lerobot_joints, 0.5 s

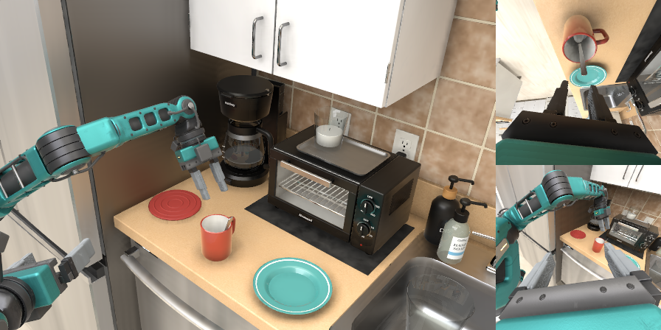R joints 60 32 0 126 -72 87 -15, 326 -106 319, 17 95 -25, 94 -8 33, 94. L joints 130 -19 120 76 83 88 70, 574 264 202, 37 -38 -84, 86 49 16, 39. Torso joints 145. Camera 583 -716 838, 6 86 -50, 100 -6 3
{"right_j1.pos": 60.2, "right_j2.pos": 32.2, "right_j3.pos": 0.2, "right_j4.pos": 126.0, "right_j5.pos": -72.1, "right_j6.pos": 86.8, "right_j7.pos": -15.4, "right_grip.pos": 100, "left_j1.pos": 130.1, "left_j2.pos": -19.1, "left_j3.pos": 119.9, "left_j4.pos": 76.4, "left_j5.pos": 82.7, "left_j6.pos": 88.4, "left_j7.pos": 69.7, "left_grip.pos": 41, "t1.pos": 145.2}

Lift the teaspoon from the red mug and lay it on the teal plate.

{"right_j1.pos": 60.1, "right_j2.pos": 32.2, "right_j3.pos": 0.2, "right_j4.pos": 126.1, "right_j5.pos": -72.0, "right_j6.pos": 86.8, "right_j7.pos": -15.4, "right_grip.pos": 100, "left_j1.pos": 125.2, "left_j2.pos": -19.1, "left_j3.pos": 118.0, "left_j4.pos": 72.1, "left_j5.pos": 82.4, "left_j6.pos": 85.8, "left_j7.pos": 92.6, "left_grip.pos": 41, "t1.pos": 145.2}
